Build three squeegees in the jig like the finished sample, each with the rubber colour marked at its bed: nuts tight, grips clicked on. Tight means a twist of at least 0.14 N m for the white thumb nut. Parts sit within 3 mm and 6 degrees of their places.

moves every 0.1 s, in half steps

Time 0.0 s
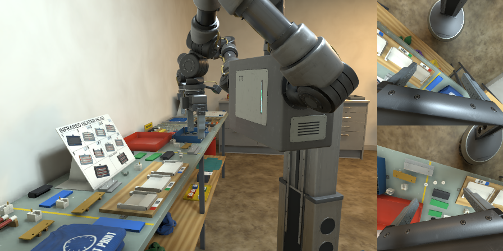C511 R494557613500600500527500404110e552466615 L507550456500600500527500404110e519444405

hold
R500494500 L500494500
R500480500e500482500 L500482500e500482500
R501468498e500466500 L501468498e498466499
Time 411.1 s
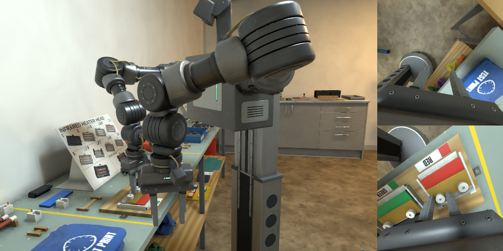C511 R452608475500600500458500409029e423498511 L491585383500600500401500486048e539491357

R500498500500388500500e500500500
R500500500500388500500
R499500502500396500479
R500500500500428500500
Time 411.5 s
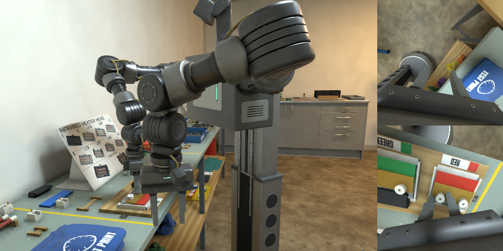C511 R452608476500600500534500406029e423496510 L491585383500600500401500486048e539491357

R500500500500458500500
hold
R500500500500496500500
hold
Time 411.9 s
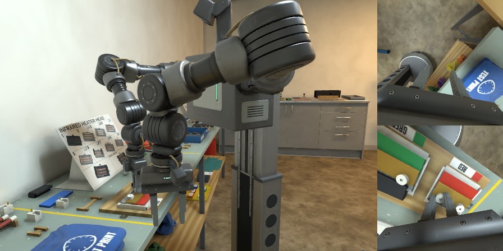C511 R452608476499600500551500414021e424495510 L491585383500600500401500486048e539491357

hold
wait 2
R500500500500524500500
R500500500500550500500
R500500500500580500500
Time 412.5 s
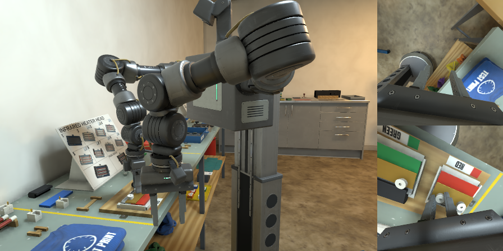C511 R452608475499600500536500407021e423496510 L491585383500600500401500486048e539491357

R500500500500600500500
R500500500500612500500
R500500500500614500500
R500500500498614499500
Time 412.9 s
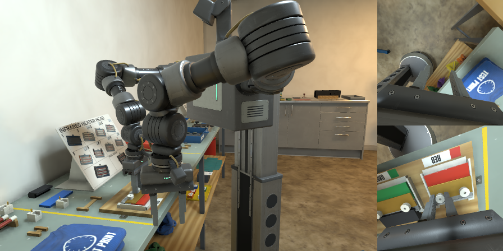C511 R452608475500600501462501407021e421501513 L491585383500600500401500486048e539491357

R502500501498616499500
R502500501500614500500e493518510 Le500498500
R500500500500614500500
R500500500500614500500
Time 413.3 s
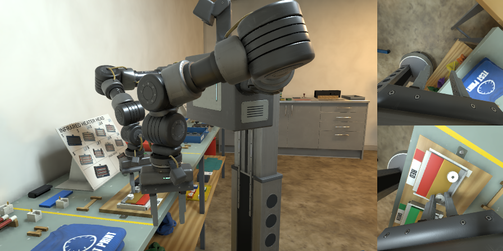C511 R452608475500600501406500465021e420506515 L491585383500600500401500486048e539491357

R500500500498614499500
R502500501500614500500
R502500501500614500500e495516511
R502500501500616500500
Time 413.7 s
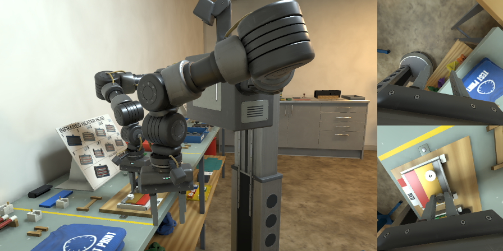C511 R452608475501600500410501544021e419511518 L491585383500600500401500486048e539491357

R502500501500614500500
R502500501500614500500e497512507
R502500501500614500500e502496496
R502500501500616500500
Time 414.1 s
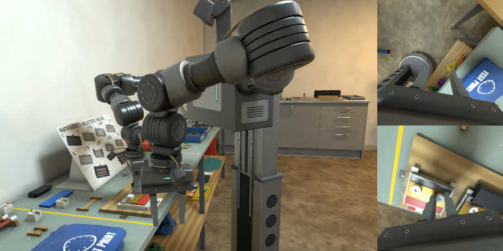C511 R452608476501600500471500596021e418513519 L491585383500600500401500486048e539491357

R502500501500614500500e499502502
R502500501500614500500e502496496
R502500501500614500500
R500500500500616500500e500500500
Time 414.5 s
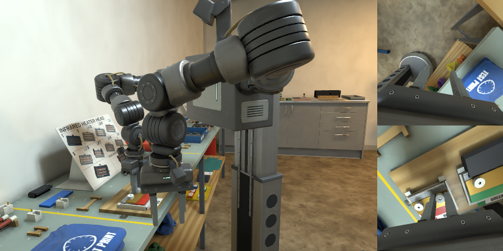C511 R452608476500600500550500587021e418513519 L491585383500600500401500486048e539491357

R500500500500614500500e503492495
R500498500500614500500
R501498498500612500500e499506502
R500500500500588500500
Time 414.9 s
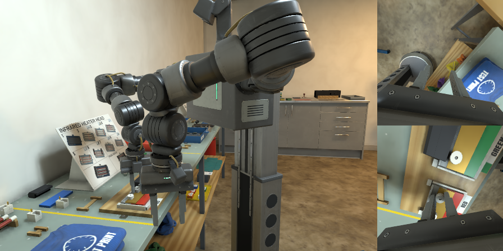C511 R452608476499600500597501525021e419513519 L491585383500600500401500486048e539491357

R500500500500560500500e501484494
R500500500500530500500
hold
R500498500500504500500
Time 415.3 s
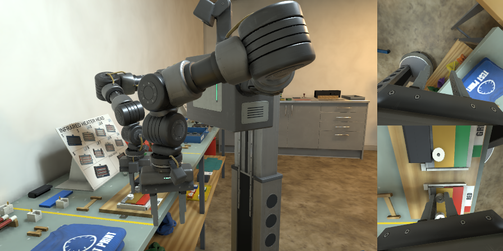C511 R452608476500600500600500499021e419511518 L491585383500600500401500486048e539491357

hold
hold
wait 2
R503498499
hold
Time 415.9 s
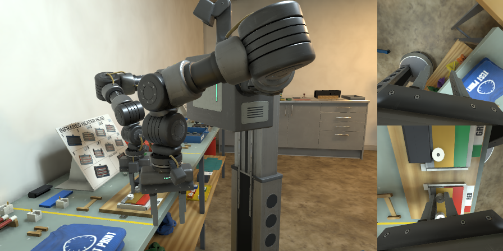C511 R452608476500600500600500498021e419511518 L491585383500600500401500486048e539491357

hold
R503496499500502500514
R503496499500502500513
hold
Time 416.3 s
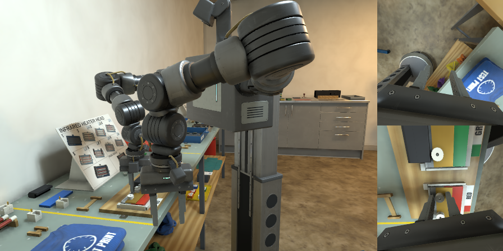C511 R452607475499600500600501497034e419511517 L491585383500600500401500486048e539491357

R499500502
hold
hold
R500482500500496500500
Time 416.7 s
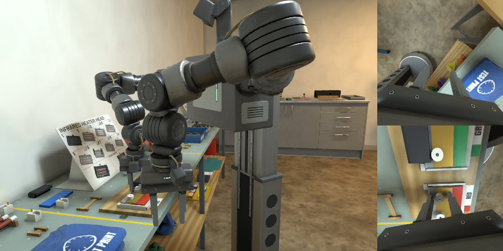C511 R452607476499600500600501497034e419511518 L491585383500600500401500486048e539491357

R502448501500492500500
R495430511500478500540
R485438528501454498540e486440529
R474458541501436498540
